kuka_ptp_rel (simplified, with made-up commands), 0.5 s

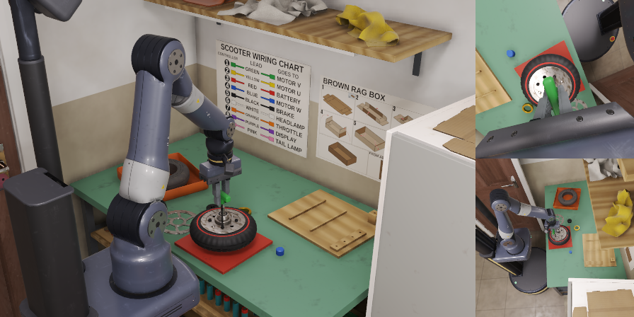R joints -13 23 110 0 47 113, 393 80 181, 0 0 -100, -99 16 0, 15. Torso joints 552. Base. Camera -595 -1011 1060, 62 64 -45, 72 -70 -1

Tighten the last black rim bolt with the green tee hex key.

PTP_REL {A1 0.47, A2 0.23, A3 -0.31, A4 0.21, A5 0.40, A6 50.11}
GRIP(0.0)
